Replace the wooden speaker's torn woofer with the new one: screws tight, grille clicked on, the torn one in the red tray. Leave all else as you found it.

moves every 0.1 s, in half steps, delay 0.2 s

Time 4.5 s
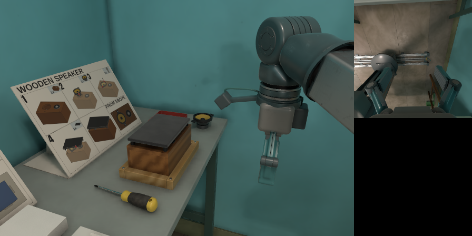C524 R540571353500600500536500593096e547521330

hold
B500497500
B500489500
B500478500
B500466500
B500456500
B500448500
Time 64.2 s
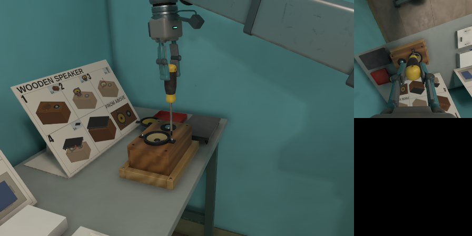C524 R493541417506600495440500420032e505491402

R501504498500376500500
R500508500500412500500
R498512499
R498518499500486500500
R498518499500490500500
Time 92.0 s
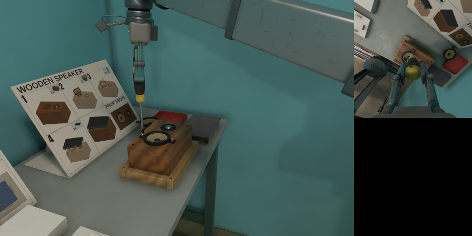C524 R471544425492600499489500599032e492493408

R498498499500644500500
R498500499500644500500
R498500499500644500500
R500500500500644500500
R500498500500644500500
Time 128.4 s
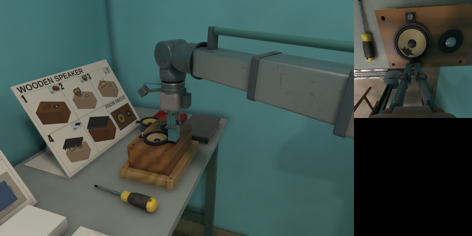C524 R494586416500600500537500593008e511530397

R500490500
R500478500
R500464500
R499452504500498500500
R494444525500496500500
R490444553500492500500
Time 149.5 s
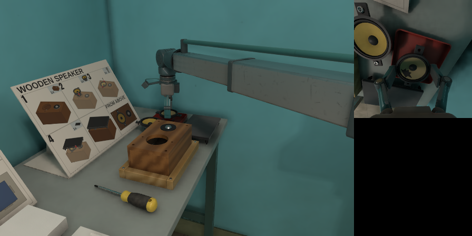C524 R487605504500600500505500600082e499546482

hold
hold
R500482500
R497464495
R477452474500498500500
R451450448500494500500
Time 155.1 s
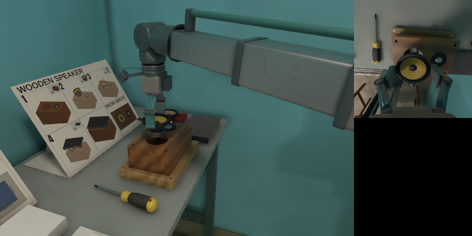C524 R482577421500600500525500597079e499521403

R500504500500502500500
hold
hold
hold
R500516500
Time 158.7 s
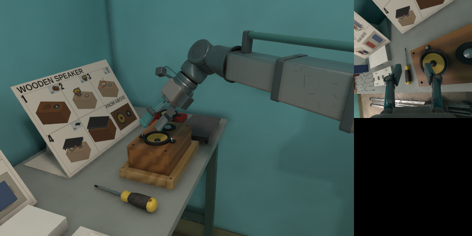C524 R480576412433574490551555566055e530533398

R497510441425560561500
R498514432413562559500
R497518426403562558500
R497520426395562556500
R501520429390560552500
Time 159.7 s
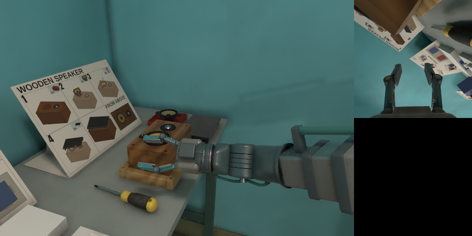C524 R479582386404506527484568428055e549571353

R501586469425528519500
R499588489448520511500
R498570499473510506500
R500544500
R502528501
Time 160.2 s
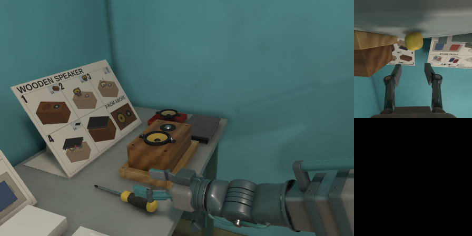C524 R479599377413513547453502412055e546579336

R500516500
hold
hold
hold
R500524500
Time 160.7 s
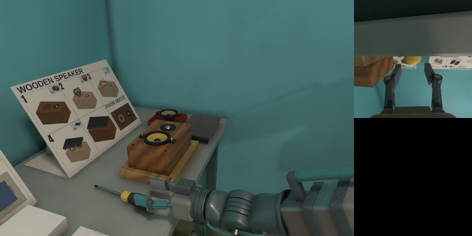C524 R479604377413514547453500412055e545584336

R499546498500502500500
R499554498
R498542499
R500522500
R500510500
hold
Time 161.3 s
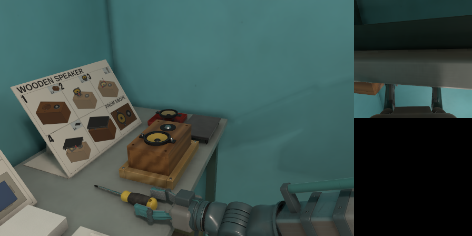C524 R479612376413514548452500412055e545591336

R500500500501500498460
R500500500500500500460
R500500500500500500460
R500500500500500500460
R500500500500500500460
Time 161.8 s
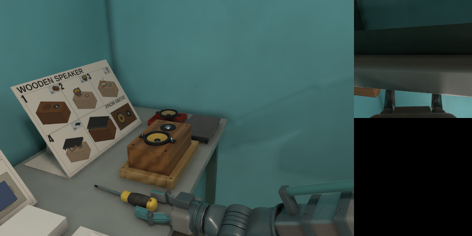C524 R479613376413514548452500412052e545592336

hold
hold
hold
hold
hold
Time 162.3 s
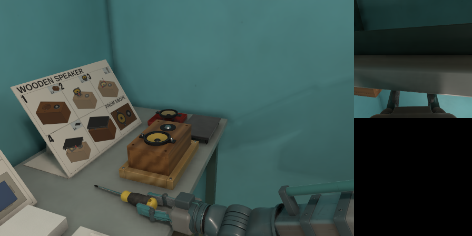C524 R479613376413514548452500412032e545592336

R500480500
R501460502507498498500
R504438514541486489500
R507426525581474481500
R508422534609466477500
R510422536620464476500
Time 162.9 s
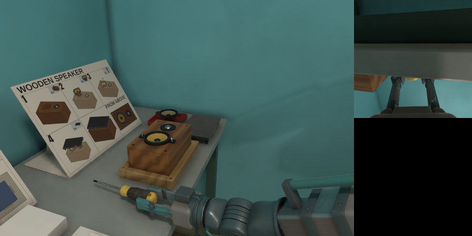C524 R479609376413514547453503412032e545588337

R510424536622464477500
R510424536622464477500
R510426535622464477500
R510426535622462477500
R512428535620460476500
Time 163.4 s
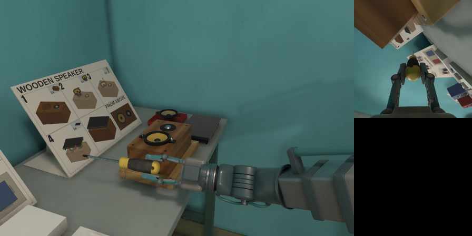C524 R481590385403498524485583446032e551581354

R512430535618458475500
R512430535616454475500
R510430535616450475500
R512430537613446472500
R512432537611444471500
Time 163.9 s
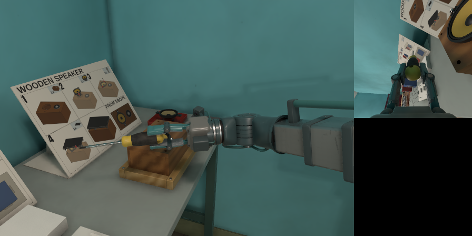C524 R483574392401510493507593535032e553562376

R514432538605442469500
R514434538598438467500
R514434538588438464500
R514436538581438462500
R514438536572438461500
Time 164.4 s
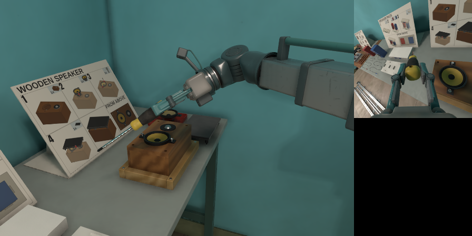C524 R486558401416548474491534593032e547532394

R514438536565438457500
R512440535558440455500
R512440535552442453500
R512446531542442450500
R512454529534446450500
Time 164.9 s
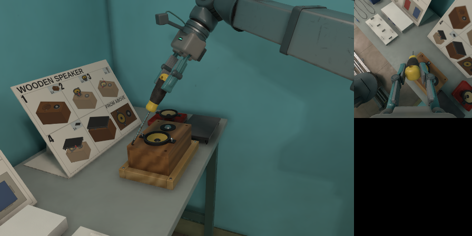C524 R490544409450584478449491585032e532502401

R510474528527452454500
R510496528520462460500
R507516519514478475500
R501528509506490487500
R501528502
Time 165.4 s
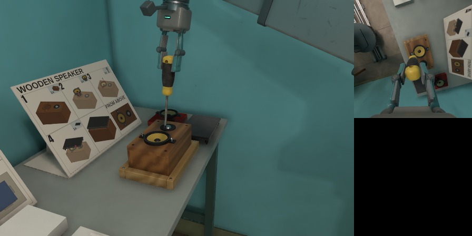C524 R493536416490599491417497556032e513487403

R500522500
R500514500
hold
hold
hold
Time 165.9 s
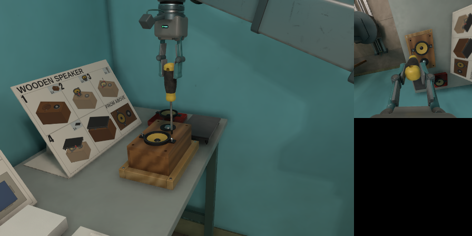C524 R493541417496600493415500552032e511491403

R500506500500504500500
R501514498500506500500
R501522498
R501522498502510501500
R500514500502550501500
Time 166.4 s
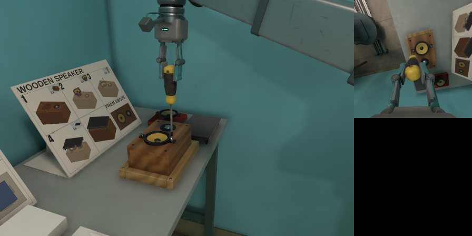C524 R493542417496600493416500554032e511492402

R501508498500594500500
R500506500500626500500
R500506500500638500500
R500506500500642500500
R500506500498642499500
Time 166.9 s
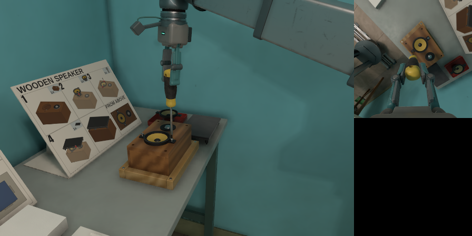C524 R493544416493600497458499591032e512494400

R500506500498642499500
R498506499498642499500
R499506498498642499500
R499506498498642499500
R498506499498642499500
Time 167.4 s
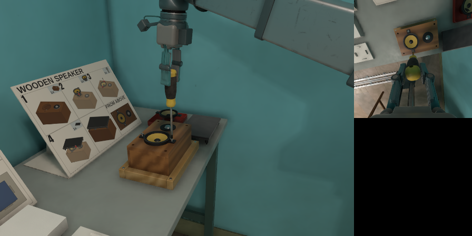C524 R493544417494600505561500579032e513494396

R498506499498640499500
R500506500498640499500
R500506500498642499500
R500506500498642499500
R498506499498642499500
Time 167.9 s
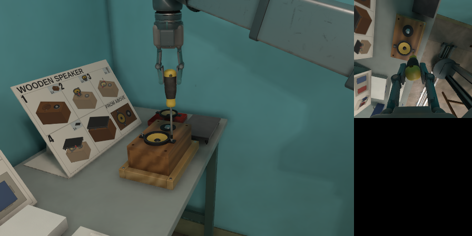C524 R493545417500600508600500494032e509494394

R498506499498642499500
R498506499500642500500
R500506500500642500500
R500506500500642500500
R500506500500642500500
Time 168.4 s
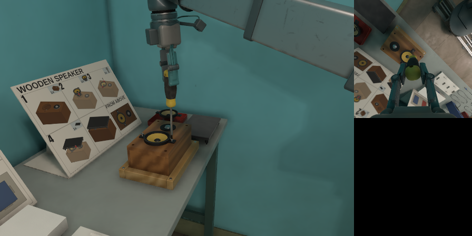C524 R493545417507600503531500405032e505494397

R498506499500632500500
R498506499500592500500
R500506500500548500500
hold
hold
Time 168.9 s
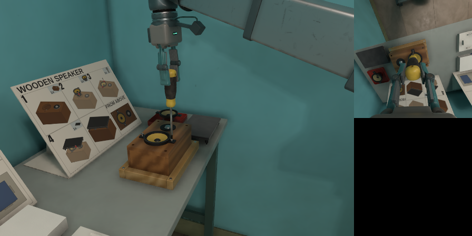C524 R493545417507600496445500416032e505494401

hold
R500498500498496499500
R500492500498486499500
R500492500498444499500
R501494498500400500500
R500498500500370500500
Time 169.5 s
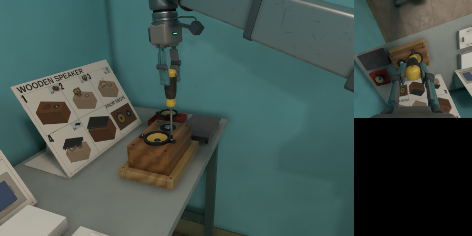C524 R493544417507600496442500419032e505494401

R498498499500360500500
R500498500500356500500
R501500498500356500500
R501500498500356500500
R501500498500356500500
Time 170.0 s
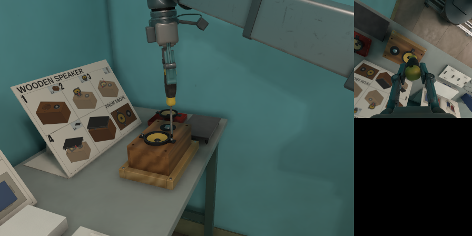C524 R493543417508600501518500402032e505493398

R500498500500356500500
R500500500500356500500
R500500500500356500500
R500500500500356500500
R502498501500354500500
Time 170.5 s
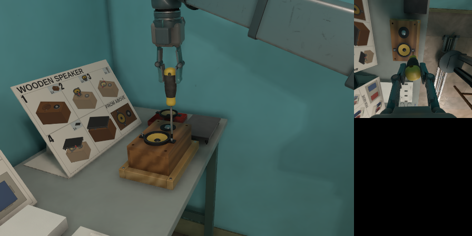C524 R493544416501600508599500483032e508493394

R502498501500354500500
R502500501500356500500
R500500500500356500500
R500500500500356500500
R499500502500356500500
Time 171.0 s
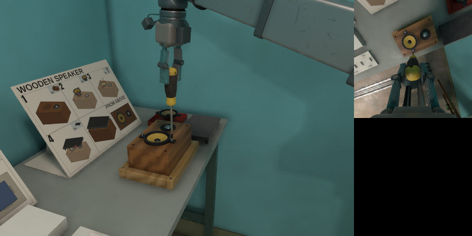C524 R493543416494600504559500581032e513493396

R499500502500356500500
R500500500500354500500
R500502500500354500500
R500504500500364500500
R499508502500406500500
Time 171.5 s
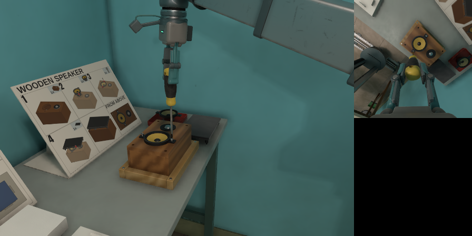C524 R493544417493600497464500593032e512493400

R500510500500460500500
R502508501500534500500
R502508499500594500500
R500508500500630500500
R501506498500644500500
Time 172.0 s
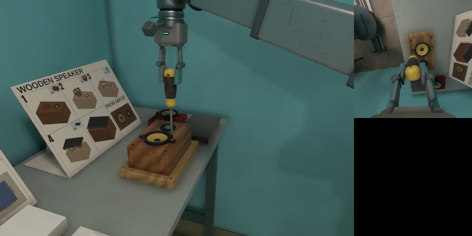C524 R493544417496600493413500550032e511494402

R500506500500646500500
R500506500500648500500
R500506500500648500500
R498506499500648500500
R498506499498648499500
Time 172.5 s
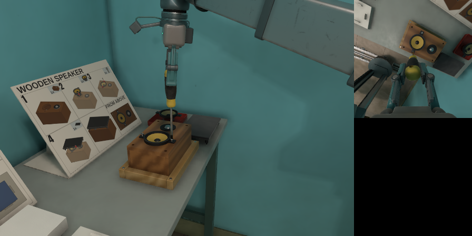C524 R493545416492600500500500600032e513494398

R498506499498648499500
R500506500498648499500
R500506500500648500500
R500506500500648500500
R500506500498648499500
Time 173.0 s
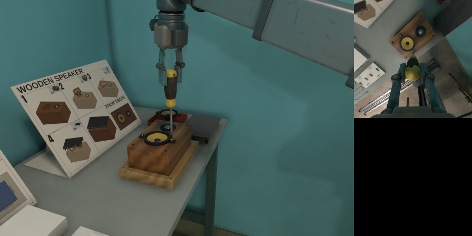C524 R493545416496600507590500544032e511494395

R500506500498646499500
R500506500498646499500
R498506499498648499500
R498506499498648499500
R498506499498648499500
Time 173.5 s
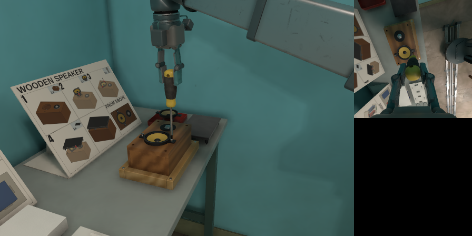C524 R493545417504600506579500438032e507494396

R500506500500648500500
R500506500500648500500
R500506500500638500500
R498506499498598499500
hold
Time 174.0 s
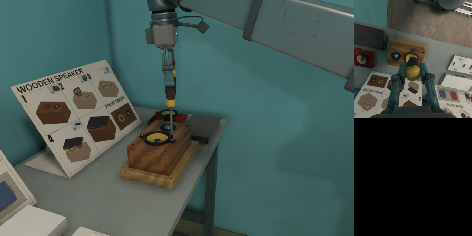C524 R493545417507600499479500402032e505494400

R498506499500518500500
hold
R500506500
R500504500
R500498500498498499500
